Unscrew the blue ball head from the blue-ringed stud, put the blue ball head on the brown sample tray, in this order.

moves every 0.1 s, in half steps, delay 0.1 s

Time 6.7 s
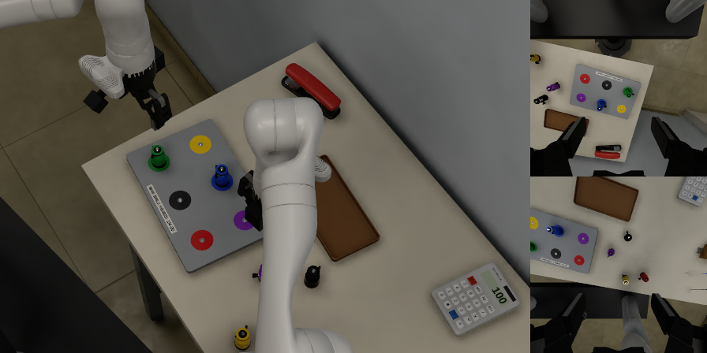C561 R517829407500600500571500430086e523765330 L459825462500600500429500570085e381755457

hold
L513506502500494500500
L533516506500486500500
L553532508500478500500
L566542510500472500500
L572554512500468500500
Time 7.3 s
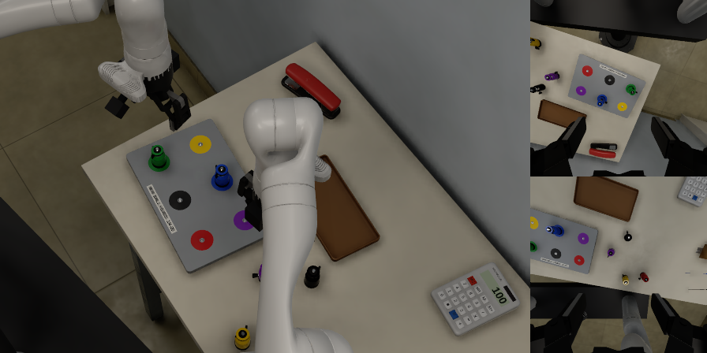C561 R517829407500600500571500430086e523765330 L469831464500600500419500558085e391759457

L571562514500464500500
L565568512500464500500
L560574508501464498500
L553582508501464498500
L543586508500464497500
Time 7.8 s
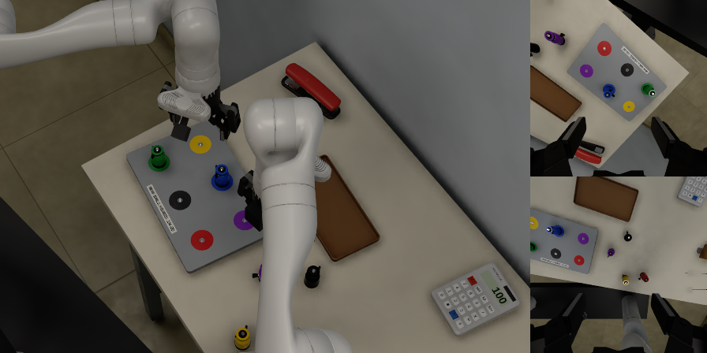C561 R517829407500600500571500430086e523765330 L487850467499600500404499527085e410767457

L531588507500466497500e536522491
L522584503501468498500e529520486
L516576502501472498500e524516490
L509564501500476497500e516512494
L503550502500480497500
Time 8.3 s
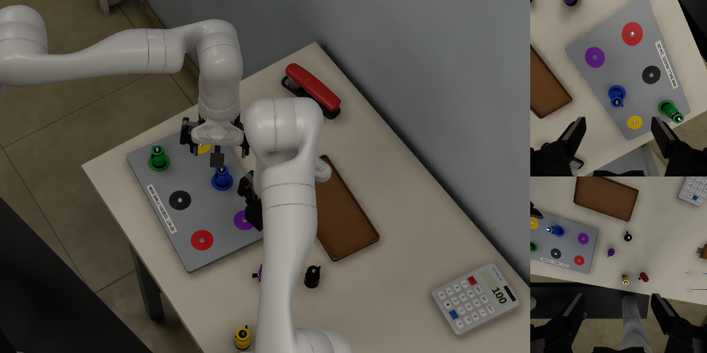C561 R517829407500600500571500430086e523765330 L493872468499600500400499498085e418773455

L500540500500486500500
L500526500500492500500
hold
hold
hold
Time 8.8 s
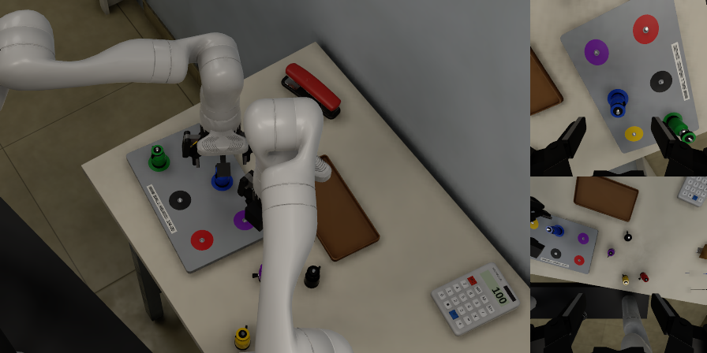C561 R517829407500600500571500430086e523765330 L493878468500600500400500491085e420774455

hold
L501516498500500500480
L501534498
L500546500
L502542501
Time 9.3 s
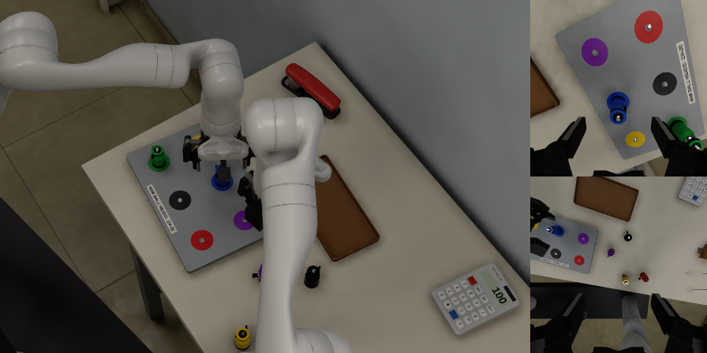C561 R517829407500600500571500430086e523765330 L493884468499600500400499491085e422776455

L500536500
L498530499500500500460
L500516500500500497460
L502506501501500498463
L499500502500500500500
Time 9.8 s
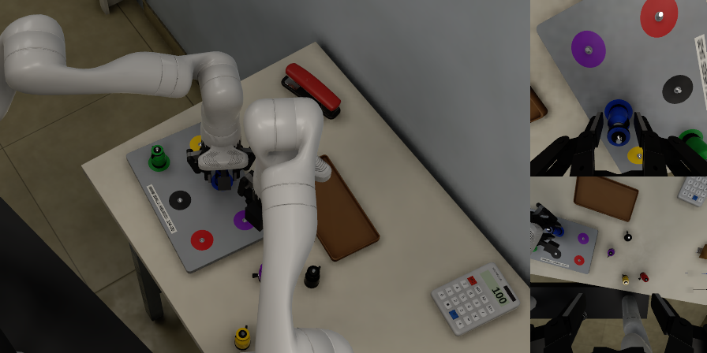C561 R517829407500600500571500430086e523765330 L493891468500600500400500491029e423777455

hold
L501500498
hold
L501500498500498500500
L501500498500484500490
L501500498500468500500
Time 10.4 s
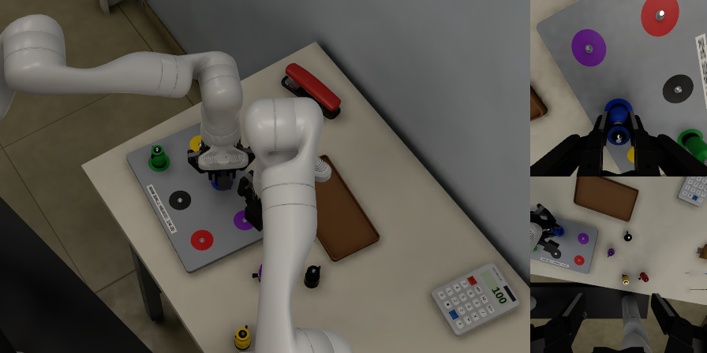C561 R517829407500600500571500430086e523765330 L493891468500600500401500486027e424777455

L501500498500456500500e502502480
L501500498500450500500e503504478
L501500498500446500500e502504480
L501500498500444500500e504504481
L501500498500444500500e504504481
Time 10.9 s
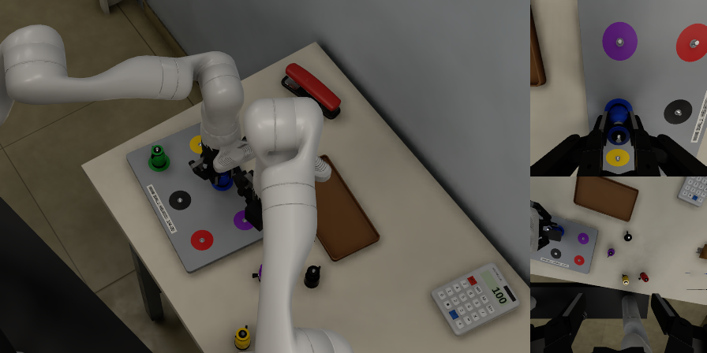C561 R517829407500600500571500430086e523765330 L493891468500600500418500442027e424778450

L501500498500444500500e504504481
L501500498500444500500e504504481
L501500498500444500500
L501500498500444500500
L501500498500444500500
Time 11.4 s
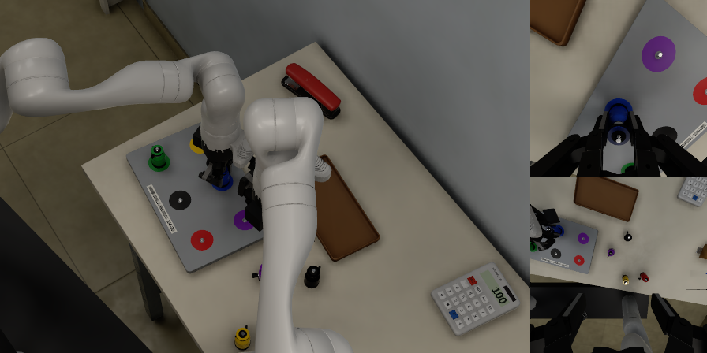C561 R517829407500600500571500430086e523765330 L493891468500600500460500408027e425779445

L501500498500442500500
L501500498500442500500
L501500498500444500500
L501500498500444500500e505510476
L501500498500444500500e506510475
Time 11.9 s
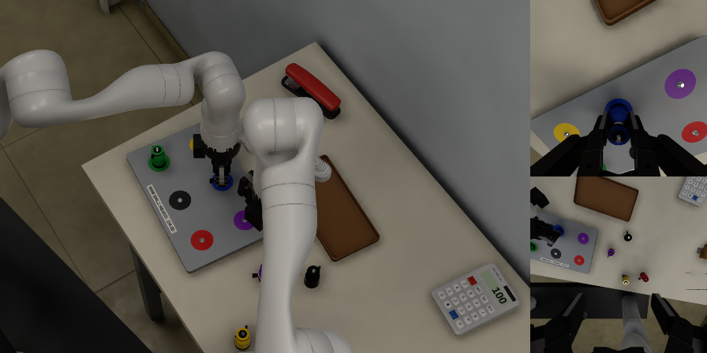C561 R517829407500600500571500430086e523765330 L493891468500600500514500401027e426781440

L500500500500444500500
L500502500500444500500
L500502500500444500500
L500502500500444500500
L500502500500444500500
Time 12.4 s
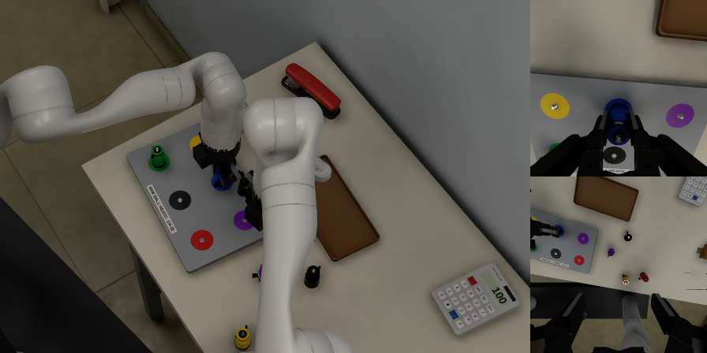C561 R517829407500600500571500430086e523765330 L493891468500600500564500423027e427783435

L500502500500444500500e506514477
L500502500500444500500
L500502500500444500500
L500502500500446500500
L500502500500446500500
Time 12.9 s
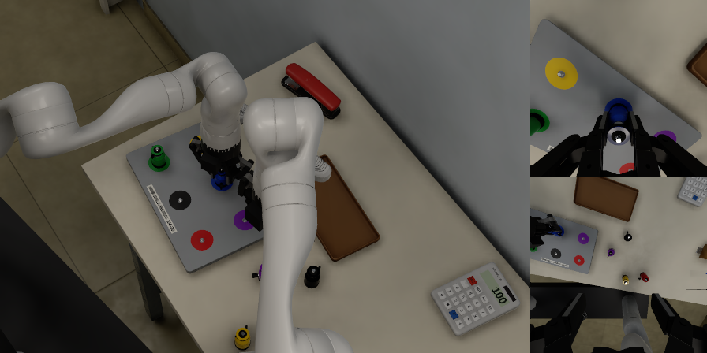C561 R517829407500600500571500430086e523765330 L493891468500600500594500467027e429786430

L500502500500446500500
L500502500500444500500
L500502500500444500500e508518479
L500502500500444500500
L500502500500446500500
